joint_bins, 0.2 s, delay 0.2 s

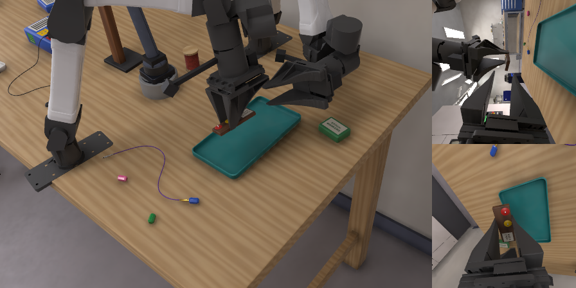R joints 50 22 80 70 101 -38, 341 -53 923, 24 -1 -97, -97 4 -24, 29. L joints 11 22 137 -66 10 73, 342 64 925, -3 -100 -1, 24 0 -97, 36. Camera 902 -471 1533, -60 41 -69, 64 76 -10

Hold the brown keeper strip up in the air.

128 128 128 128 128 128 64 138 136 123 126 136 130 123
